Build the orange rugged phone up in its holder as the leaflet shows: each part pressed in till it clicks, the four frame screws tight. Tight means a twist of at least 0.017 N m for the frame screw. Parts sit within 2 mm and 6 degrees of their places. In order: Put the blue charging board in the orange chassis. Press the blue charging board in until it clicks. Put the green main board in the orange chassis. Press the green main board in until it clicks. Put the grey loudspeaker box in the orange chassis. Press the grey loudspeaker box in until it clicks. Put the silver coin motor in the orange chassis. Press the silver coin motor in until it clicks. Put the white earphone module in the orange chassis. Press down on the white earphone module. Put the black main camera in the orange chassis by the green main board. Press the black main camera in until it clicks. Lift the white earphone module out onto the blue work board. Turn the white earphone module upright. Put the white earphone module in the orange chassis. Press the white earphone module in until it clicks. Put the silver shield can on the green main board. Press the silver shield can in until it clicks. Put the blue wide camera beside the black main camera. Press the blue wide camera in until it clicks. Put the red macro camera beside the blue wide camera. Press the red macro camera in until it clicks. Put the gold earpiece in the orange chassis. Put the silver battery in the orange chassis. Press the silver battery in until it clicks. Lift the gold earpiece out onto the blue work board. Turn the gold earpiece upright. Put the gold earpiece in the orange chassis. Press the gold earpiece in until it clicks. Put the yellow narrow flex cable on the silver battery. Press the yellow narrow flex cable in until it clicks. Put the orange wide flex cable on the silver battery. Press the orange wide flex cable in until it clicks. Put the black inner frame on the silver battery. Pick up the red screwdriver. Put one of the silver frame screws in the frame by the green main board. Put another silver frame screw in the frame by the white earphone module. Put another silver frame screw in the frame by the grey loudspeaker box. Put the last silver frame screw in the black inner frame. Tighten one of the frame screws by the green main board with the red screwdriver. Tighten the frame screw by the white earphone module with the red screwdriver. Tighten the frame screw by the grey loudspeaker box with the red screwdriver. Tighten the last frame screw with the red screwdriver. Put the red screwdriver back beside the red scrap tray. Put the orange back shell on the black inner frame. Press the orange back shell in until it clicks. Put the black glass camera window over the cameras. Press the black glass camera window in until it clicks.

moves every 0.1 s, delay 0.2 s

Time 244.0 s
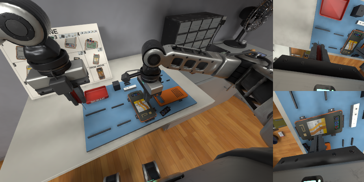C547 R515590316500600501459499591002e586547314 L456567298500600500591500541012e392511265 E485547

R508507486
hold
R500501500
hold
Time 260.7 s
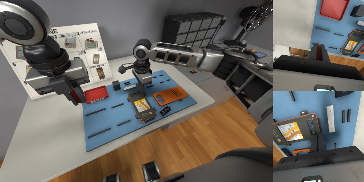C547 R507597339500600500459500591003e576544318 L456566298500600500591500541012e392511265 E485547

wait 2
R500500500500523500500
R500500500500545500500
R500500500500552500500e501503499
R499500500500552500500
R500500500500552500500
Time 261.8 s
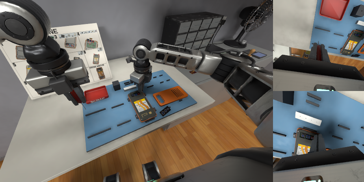C547 R507597339500600500563500578008e576547317 L456566298500600500591500541012e392511265 E485547

L501500501500498500500
L505497505500486500500
R500499500 L511495510500472500500
R500492500 L515498514500459500500e515490512
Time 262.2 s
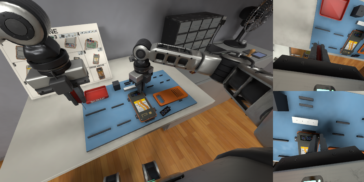C547 R507597339500600500570500571011e576548317 L456566299500600500591500542012e392511265 E485547

R502485500e502490502 L516501515500449500500e517489513
R512480500 L515503515500444500500e518491513
R526477501 L515505515500443500500e518492512
R540473501 L516505514500443500500e518492511
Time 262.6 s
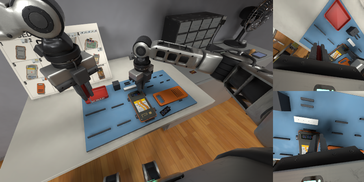C547 R507593339500600500570500571011e576546318 L462565304500600500552500585012e399507270 E485547

R550470502 L516505514500443500500e519492511
R555470502 L515506514501443500500e519493510
R557472502 L515507514501443500500e518494509
R557476501 L515507514500443500500e519494509
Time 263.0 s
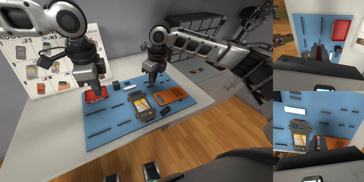C547 R524582340500600500570500571011e589540313 L469568311500600499469500595012e407504275 E485547

R554480501 L515507515500443499500e520494509
R545489501 L515508514500444500500e521495508
R533497501 L515508514500444500500e522495508
R518500501 L515509515501443500500e522496507
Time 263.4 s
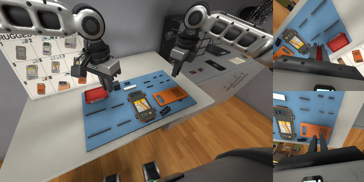C547 R548571341500600500570500571011e606535302 L475571317500600499407500538012e416501280 E485547

L515509515501443500500e523496507
L515510514500443500500e524498507
L515510514500443499500e524498506
L516511515501445500500e525501506
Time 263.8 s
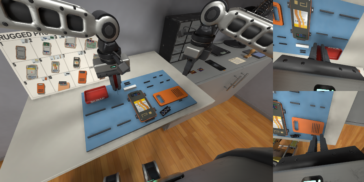C547 R557570341500600500570500571011e611534297 L482575323500600500411500455012e426499283 E485547

L515510515501448500500e526502506
L514511513500457500500e523504505
L511510511500469500500e518505504
L506507506501484500500
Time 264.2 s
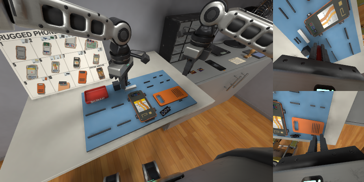C547 R557570341500600500570500571011e611534297 L489580330500600500474500404012e437500286 E485547

L502503502501495500500
R500500500 L500500500
hold
hold
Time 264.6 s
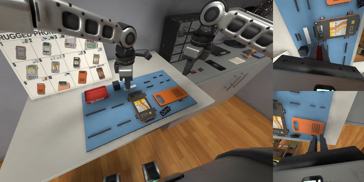C547 R557570341500600500570500571011e611534297 L492583333500600500503500400012e443501287 E485547

hold
L500503500500483500500
L501507500500469500500
L501508500500477500500
L500507500500496500500
L500504500500522499500e497505502
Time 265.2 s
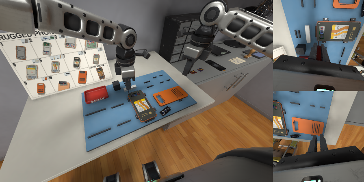C547 R557570341500600500570500571011e611534297 L492584333500600500526500403012e444501287 E485547

L499504500500544500500e493508503
L499504500500554500500e492511504
L499504500500556500500e492512504
L499504501500556500500e493513504
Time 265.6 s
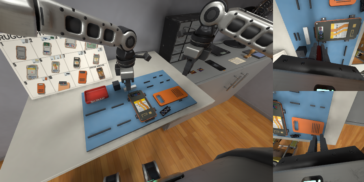C547 R557570341500600500570500571011e611534297 L492585333500600500500500400012e443503288 E485547

L499504501500556500500e493513504
L499503501500556500500e494511503
L500503501501556500500
L500503501501556500500
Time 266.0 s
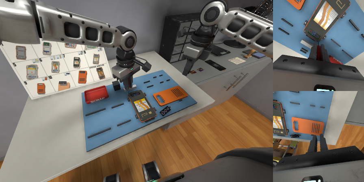C547 R557570341500600500570500571011e611534297 L492585333500600500426500433012e439507289 E485547

L500503501500556500500e496510502
L500503501500556500500
L500503501500556500500e497509502
L500503501500556499500
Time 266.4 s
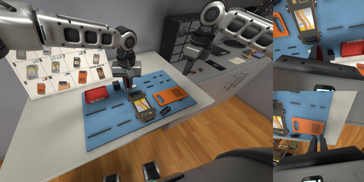C547 R557570341500600500570500571011e611534297 L492585333500600499400500510012e437511290 E485547

L500503501500556499500e496508501
L500503501501556499500
L501503500501556500500
L501503500500556500500e499506501
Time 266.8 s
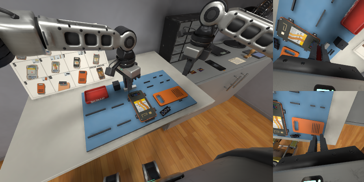C547 R557570341500600500570500571011e611534297 L492585333500600499440501580012e436515291 E485547

L501503500500556500500
L501503500500556500500
L501503500500556499500e498506501
L500503500499556499500
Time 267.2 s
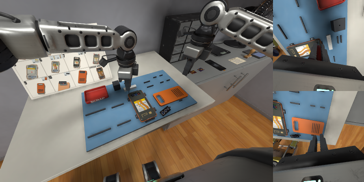C547 R557570341500600500570500571011e611534297 L492585333499600500519500598012e435517291 E485547

L501503500500556500500
L500503500500556500500e499505501
L500503500499556500500
L500503500499556500500
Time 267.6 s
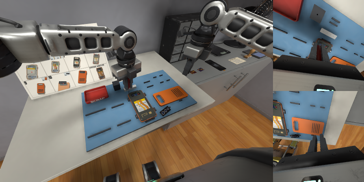C547 R557570341500600500570500571011e611534297 L492585333499600500585500552012e434520292 E485547

L500503499500552500500e498504500
L500503499500533499500
hold
hold
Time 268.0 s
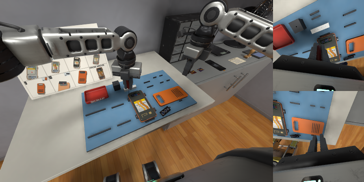C547 R557570341500600500570500571011e611534297 L492585333500600501596501474012e434521292 E485547

hold
L500499500
L500496500500497500500
L500496499500477500500
L500498499500455500500
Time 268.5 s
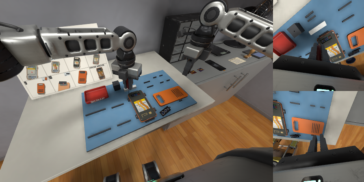C547 R557570341500600500570500571011e611534297 L492585333500600500593500464012e433522292 E485547

L500500500500446500500e501494499
L500500501500444500500
L500499500499444500500e502493499
L500500500499444500500
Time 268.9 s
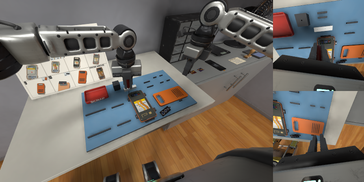C547 R557570341500600500570500571011e611534297 L492584333500600501598500519012e433520291 E485547

L500500500500444500500
L499500500500443500500e501493499
L499500500500443500500
L501500500500444500500
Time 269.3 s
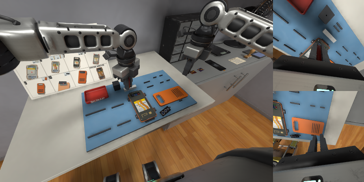C547 R557570341500600500570500571011e611534297 L492584333500600500550500586012e434518291 E485547

L500500500500444500500e503493499
L500499500500444500500
L500500500500444500500e504492499
L500500500500443500500
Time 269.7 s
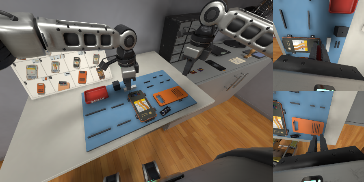C547 R557570341500600500570500571011e611534297 L492584333500600500467500595012e435515291 E485547

L500500500500443500500e503491498
L500500500500444499500
L500499500500444499500e504490498
L500500500500443500500
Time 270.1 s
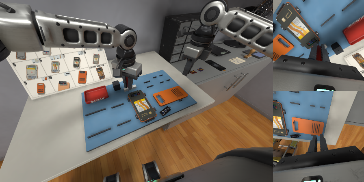C547 R557570341500600500570500571011e611534297 L492584333500600500407500537012e437511290 E485547

L500500500500443500500
L500500500500444500500e506491498
L500500500500444500500
L501500500500448500500e507490497
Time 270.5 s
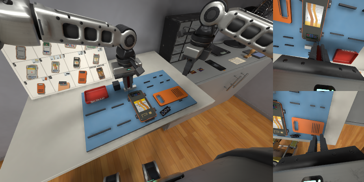C547 R557570341500600500570500571011e611534297 L492584333500600500411500454012e438508289 E485547

L500503500500467500500
L500506500500492500500
L500505500500522500500
L499503500500545500500e495509503
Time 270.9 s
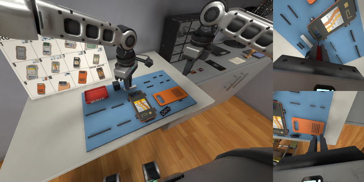C547 R557570341500600500570500571011e611534297 L492585333500600500462500407012e441504288 E485547

L499502501500555500500
L499502501500557500500
L499502501500557500500e494510502
L500502501500558500500
